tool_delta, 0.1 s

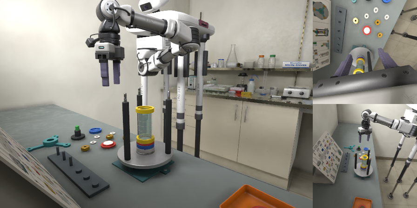R -153 52 621, 0 100 -1, 22 1 98, 72. Base. Camera 302, 0 20 98, 100 0 0

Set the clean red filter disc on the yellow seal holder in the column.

R522512552500501500500
